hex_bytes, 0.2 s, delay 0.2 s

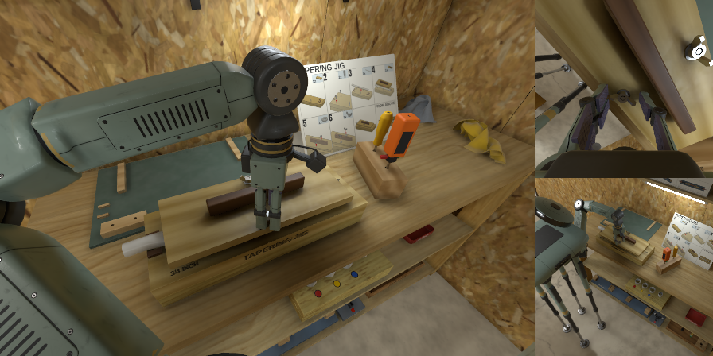R 7 344 302, 0 100 0, 17 0 99, 50. Base. Camera 476, 0 66 75, 100 0 0

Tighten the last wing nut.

8008008008008002B495A800800800
